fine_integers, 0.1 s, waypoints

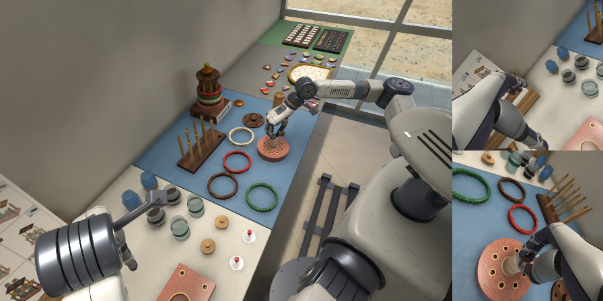R 517 -196 99, 1 0 -100, 42 91 1, 2, tips 16 38 123, 23 54 124, 6 55 124, -10 42 57, -22 41 52. L 410 471 330, 0 0 -100, -100 0 0, 96, tips 15 12 123, 21 -106 124, 4 -106 125, -13 -107 122, -28 -104 102. Base. Camera 122 426 792, 51 -44 -74, -68 -73 -3
51673,-19623,9863,6761,30623,68,189,1614,3783,12277,2346,5438,12411,584,5505,12371,-1009,4179,5749,-2154,4074,5218,40992,47085,32977,-22206,22210,-11,9600,1500,1196,12309,2111,-10565,12424,396,-10618,12530,-1256,-10691,12154,-2815,-10436,10223,0,0,0

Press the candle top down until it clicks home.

51742,-19629,8427,6778,30741,38,467,1520,3742,12324,2328,5547,12500,594,5532,12395,-1028,4089,6144,-2104,4019,5470,41109,47074,32936,-22206,22218,5,9600,1500,1196,12309,2111,-10564,12424,396,-10618,12530,-1256,-10691,12154,-2815,-10436,10223,26,-73,-6
